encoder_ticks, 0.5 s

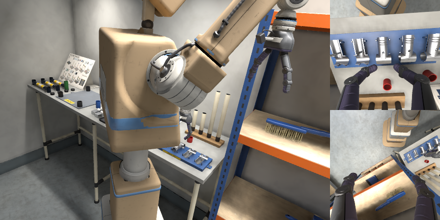R joints 149 12 -120 86 -85 58 60, 364 -189 532, 0 0 -100, 0 100 0, 126, tips 0 -74 146, 0 74 147. L joints 75 32 -107 103 -68 -18 102, 322 233 92, 0 0 -100, -54 84 0, 37, tips 0 28 146, 0 -26 146. Torso joints 688. Base. Camera -172 -676 670, 35 85 -39, 94 -34 10
3742,2181,677,3021,1083,2703,2732,126,0,-74,146,0,74,147,2902,2410,826,3223,1275,1838,3212,37,0,28,146,0,-26,146,688,0,0,2048

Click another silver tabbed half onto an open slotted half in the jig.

3741,2182,679,3023,1084,2701,2734,126,0,-74,146,0,74,147,2914,2651,788,3336,1327,1821,3049,41,0,30,146,0,-28,147,689,0,0,2048
